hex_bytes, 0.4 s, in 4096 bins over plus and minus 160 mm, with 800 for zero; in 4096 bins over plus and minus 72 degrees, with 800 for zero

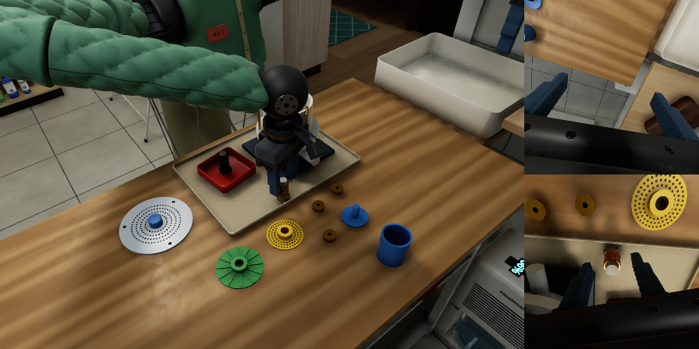R 17 547 557, 0 100 1, -59 1 -81, 51. L 409 283 613, 0 100 0, 75 0 67, 110. Camera 604, -3 69 73, 100 5 0

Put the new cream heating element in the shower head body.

7FE8038288008008008A68047FA7FD800800800000
